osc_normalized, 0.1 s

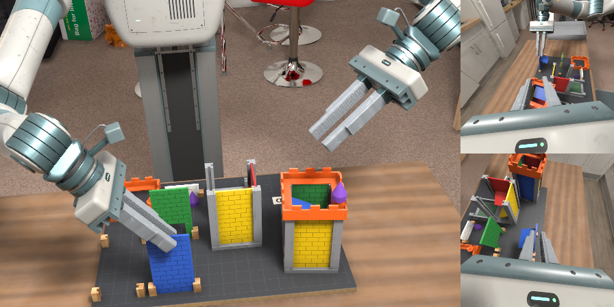R 731 9 142, -1 61 -79, 100 2 0, 16. L 653 281 268, 29 -76 -58, -93 -36 1, 30. Camera 1378 104 753, -82 2 -57, 6 100 -5

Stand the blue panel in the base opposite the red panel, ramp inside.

[0.000, 0.000, 0.000, 0.000, 0.000, 0.000, 1.00, 0.000, 0.000, 0.000, 0.000, 0.000, 0.000, 0.53]
